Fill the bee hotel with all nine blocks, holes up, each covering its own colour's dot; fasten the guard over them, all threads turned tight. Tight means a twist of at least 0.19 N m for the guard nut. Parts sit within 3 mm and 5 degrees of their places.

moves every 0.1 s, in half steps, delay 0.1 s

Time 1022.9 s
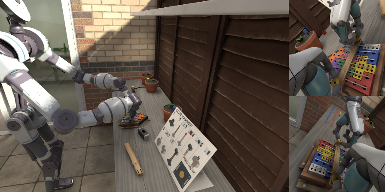C525 R479687536499600500517501599007t523537633i526576635m509555584e391637440 L471688578500600501422499562008t525463633i526424635m509446583e351631642

R499504496500590498500i501494498m500501497 L504500501498588502500
R499504496500592498500m500501497 L504500501498592502500m500499498
R498506498500596500500t502507497e431560541 L504500499500596502500
R496506497500602500500m500500498 L504498499499602504500
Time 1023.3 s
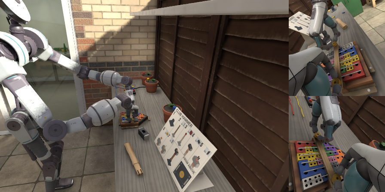C525 R479687536499600500572500570007t523538633i526576635m509556580e377649444 L471688578501600501474500597008t525463633i526423635m509445580e365623637

R496506499498608500500t502506498i501495498 L505498497499608504500t499495499i501505498m500499499
R496506499496614499500t500502499i500498499m500500501 L505498497500614502500t499498499i500502499m500499500
R496506501498608500500t499500500i500500501m500500501 L503498496502606502500t500501500i500499500m500501500
R498506502498536500500t500499500i500501500 L505498497502536502500e538472463
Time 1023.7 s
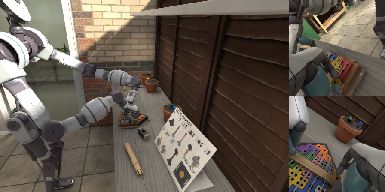C525 R479687535499600501600501501008t523538633i526577635m509555580e366659466 L471688578502600499547500588008t525463633i526423635m509444579e384613621

R500506502496450499500t500498500 L504500499502450502500t500502500i500499500
R503502495496398497500i500501499 L499502506502398502500i500499500
R502498498500388498500t500497500i500503500 L499498504500388500500t500503500i500498500e400554590
R504494501502392498500t500496500i499504500 L501496504498392498500t500504501i499496500
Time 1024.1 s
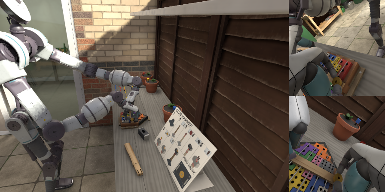C525 R479688535500600499594501534011t523536633i526579635m509555580e371654450 L472688578499600501516499599011t525465633i526421636m509446579e373619632

R504496501504396501500t500497500i499504500 L502498502496396497500t500502501m500500504e400558553
R504500501504400501500t500499500m500499505 L498502500496400497500t499500500m500500507e396586510
R504498501504402503500t501501500i500501500m500499508 L498500498498402498500m500501509e397610465
R502498500504402503500m500499509 L498500500499402496500t499499500m500500508e406610440
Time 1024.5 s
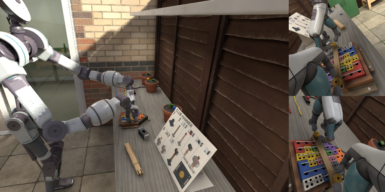C525 R479688536501600499548501588016t523533633i526583635m509555583e386641440 L472688578499600500447499585015t525467633i526418636m509446585e353635635

R502496500502402502500m500500507 L497500504501400496500m500499506
R501498504502402500500m500500505 L499500504503400496500i500501500m500499504e438568441
R501498506502398502500t500503500i500496500 L500500502503398496500t500496500i501504500
R499502506500392502500t500505500i501495500 L496502499502392498500t500495500i501505500
